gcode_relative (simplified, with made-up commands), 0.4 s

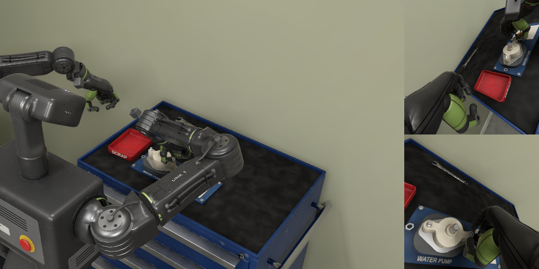R 511 -50 1020, 0 0 -100, 96 -29 0, 7, tips 18 31 106, 18 63 107, 6 43 72, -10 40 64, -22 40 57. L 495 228 1103, -1 -1 -100, -84 53 0, 11, tips 18 -29 106, 18 -65 108, 7 -44 74, -10 -40 66, -21 -39 59. Base. Camera -595 -804 2111, 69 41 -59, 55 -84 6

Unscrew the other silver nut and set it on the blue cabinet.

T1 G91 G1 X-1.8 Y1.3 Z1.8 A-0.3 B-0.3 C-43.7 S0.3
T1 M100 (thumb) -0.1 5.2 0.0
T1 M100 (index) 0.6 -4.1 0.1
T1 M100 (middle) 0.0 0.0 1.1
T1 M100 (ring) 0.2 -0.2 1.5
T1 M100 (little) -0.2 -1.0 2.6
T2 G91 G1 X0.1 Y0.8 Z-0.2 A0.0 B0.0 C0.0 S10.9
